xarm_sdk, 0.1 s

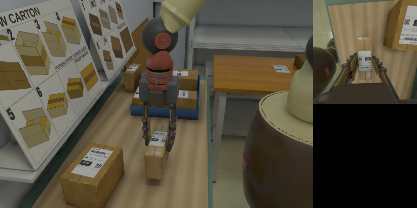R 468 115 118, 1 0 -100, 100 -9 1, 46. Camera 409 708 542, 10 -88 -47, -99 -10 -1
arm.set_servo_cartesian([467.6, 114.5, 117.9, 179.5, -0.1, 85.0])
arm.set_gripper_position(298)

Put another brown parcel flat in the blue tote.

arm.set_servo_cartesian([456.9, 64.4, 136.9, 179.8, 1.1, 85.3])
arm.set_gripper_position(210)
